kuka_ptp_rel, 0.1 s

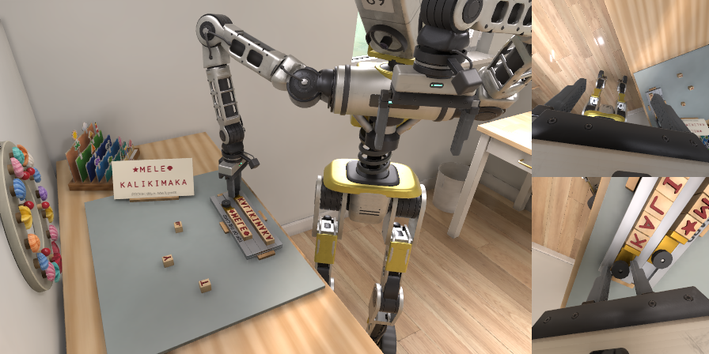R joints 34 123 -118 134 -148 20 -31, 26 -432 48, 0 0 -100, 97 -25 0, 34. L joints 136 0 -113 59 -40 98 -127, 442 -14 475, 0 0 -100, 0 -100 0, 110. Torso joints 484. Base. Camera 1026 -171 766, -83 -13 -54, -16 99 0

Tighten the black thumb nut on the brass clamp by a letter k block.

R: PTP_REL {A1 -0.54, A2 0.02, A3 0.43, A4 0.12, A5 -0.16, A6 -0.09, A7 -10.95}
L: PTP_REL {A1 0.00, A2 -0.08, A3 0.01, A4 -0.23, A5 0.01, A6 0.14, A7 -0.08}
